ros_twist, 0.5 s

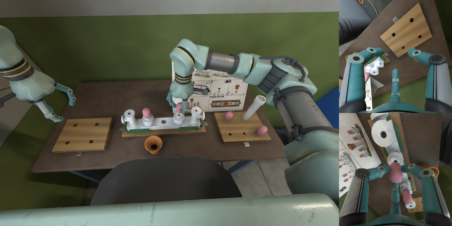R 470 -67 166, 0 0 -100, -67 74 0, 29, tips 0 -23 146, 20 11 145, -20 11 146. L 400 371 254, 0 0 -100, 11 99 0, 63, tips 0 40 146, 34 -19 146, -34 -20 146. Base. Head -3 53. Camera 100 -2 612, 60 -3 -80, -5 -100 0

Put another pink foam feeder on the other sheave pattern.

right_twist: {linear: {x: -0.002, y: -0.001, z: 0.000}, angular: {x: 0.00, y: 0.00, z: 0.00}}
right_gripper: {position: 0.015}
right_thumb: {thumb_x: 0.000, thumb_y: 0.000, thumb_z: 0.000}
right_index: {index_x: 0.003, index_y: 0.003, index_z: 0.003}
right_middle: {middle_x: -0.005, middle_y: -0.001, middle_z: 0.000}
left_twist: {linear: {x: 0.000, y: 0.000, z: 0.000}, angular: {x: 0.00, y: 0.00, z: 0.00}}
left_gripper: {position: 0.062}
left_thumb: {thumb_x: 0.000, thumb_y: 0.000, thumb_z: 0.000}
left_index: {index_x: 0.000, index_y: 0.000, index_z: 0.000}
left_middle: {middle_x: 0.000, middle_y: 0.000, middle_z: 0.000}
cmd_vel: {linear: {x: 0.000, y: 0.000}, angular: {z: 0.000}}
head: {pan: 0.00, tilt: 0.00}
